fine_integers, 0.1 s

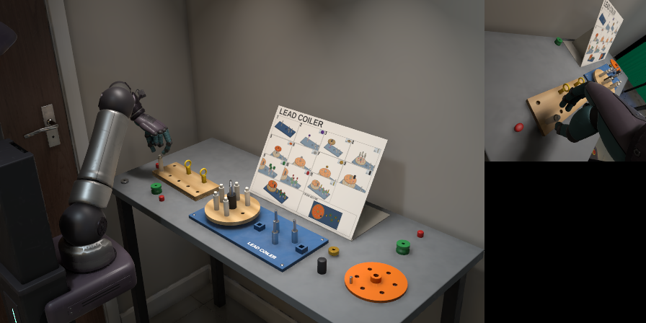R 531 344 901, 0 -1 -100, 50 -87 0, 28, tips 15 25 124, 23 68 125, 6 68 125, -10 40 66, -21 39 60. Base. Camera -463 -1225 1733, 59 68 -44, 74 -68 -5
53117,34433,90121,30302,8095,-14,2809,1501,2531,12440,2350,6836,12509,641,6845,12531,-980,3992,6602,-2148,3944,5971,0,0,0

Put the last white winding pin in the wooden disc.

53163,34443,89127,30307,8102,-16,2781,1430,2507,12431,2346,6779,12584,644,6856,12535,-984,4004,6536,-2101,3943,5904,-2,2,0
